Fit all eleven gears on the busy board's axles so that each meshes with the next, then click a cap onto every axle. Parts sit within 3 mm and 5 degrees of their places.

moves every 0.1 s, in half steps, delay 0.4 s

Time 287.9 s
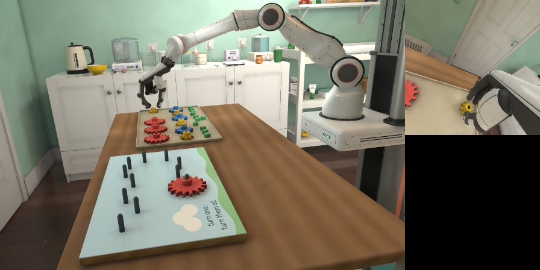C518 R436574601499600500402499518031t522540676i534592678m509592678r486557594l469556584e566486570

hold
R502498500
hold
Rt500502500i500496500m500497500
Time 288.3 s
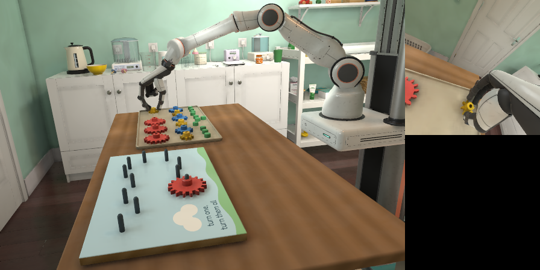C518 R436575601499600500402499518031t522540676i534592678m509592678r486557594l469556584e566486570

Rt500504500i500494500m500495500
Rt500504500i500494500m500495500
Rt500504500i500493500m500495500
Rt500504500i500494500m500495500
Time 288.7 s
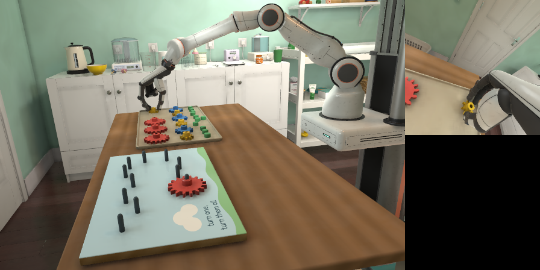C518 R436575601499600500402499518029t522541676i534591678m509591678r486557594l469556584e566486570

Rt500499500i500498499m500495500
Rm500495500
Rm500495500
Rm500494500
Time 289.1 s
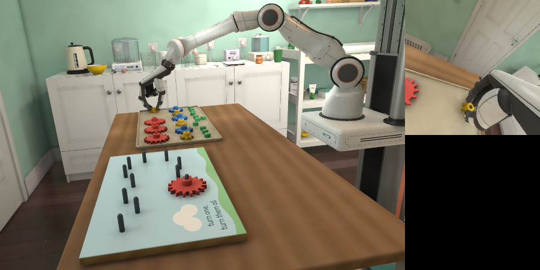C518 R436575601499600500402499518019t522544677i534585679m509585678r486557594l469556584e566486570

Rt500505499i500499500m500499499
Rt500511498i499496499m500498498r500500497l501500498
Rt500516496i499494498m500497497r500500496l501501496
R502496500t500513497m500494497r500500496
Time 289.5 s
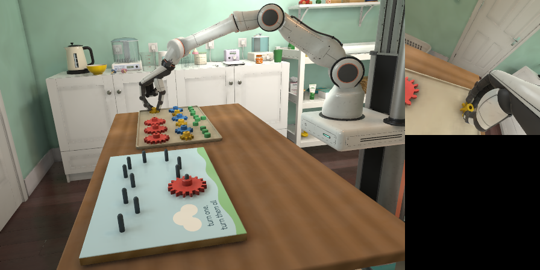C518 R436575601499600500402499518018t522542677i534584678m509579679r486557594l469556584e566486570

R502482500t500512497i499495499m500491496r500500496l501501496
R502462498t500509498i499496500m500492497r500500496l501501497
R503438488i499496499r500501496l501501497
R509426472500496500500r500501496l500501497
